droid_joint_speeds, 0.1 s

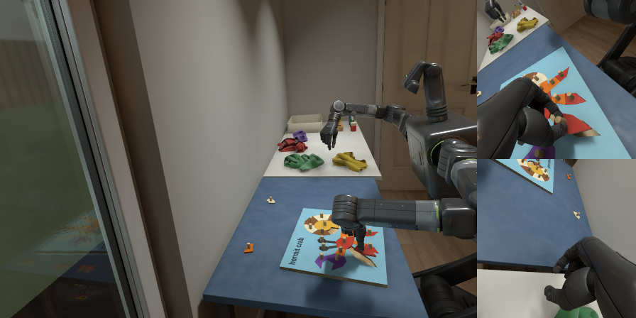R joints 117 89 -96 98 122 -78 -54, 419 -421 154, 0 0 -100, 46 89 0, 12, tips 15 28 124, 15 66 126, 6 43 74, -10 40 66, -22 40 59. L joints 103 86 -100 103 132 -83 -81, 346 360 67, -15 -9 -99, 8 99 -10, 1, tips 15 -35 124, 16 -56 125, 7 -45 62, -10 -42 56, -22 -42 51. Torso joints 175. Base. Camera 441 1207 639, 29 -91 -30, -96 -27 -11

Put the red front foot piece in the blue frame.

[0.05, 0.00, 0.05, 0.01, 0.00, -0.06, 0.04, 0.88, 0.000, 0.000, 0.000, 0.000, 0.000, 0.000, 0.000, 0.000, 0.000, 0.000, 0.000, 0.000, 0.000, 0.000, 0.000, 0.39, -0.05, -0.64, 0.00, 0.02, 0.14, -0.28, 0.99, 0.000, 0.000, 0.000, 0.000, 0.000, 0.000, 0.000, 0.000, 0.000, 0.000, 0.000, 0.000, 0.000, 0.000, 0.000, -0.020, 0.000, 0.000, 0.00]
